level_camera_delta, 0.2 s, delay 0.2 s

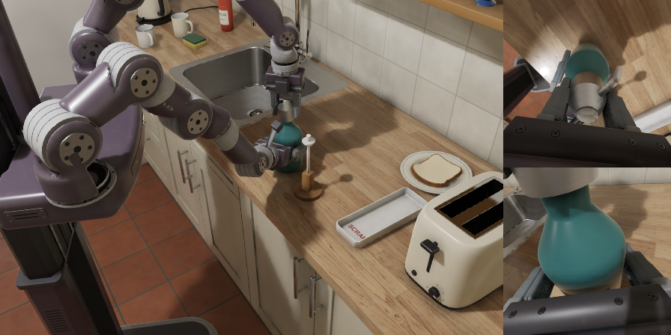R 51 836 1129, 46 36 81, 87 0 -49, 91. L 49 718 1125, 0 100 1, 96 0 -28, 47. Base. Camera 907, -4 63 78, 100 6 0

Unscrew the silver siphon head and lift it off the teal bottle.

R500500500500500500490 L501497500499394500490 B500500500
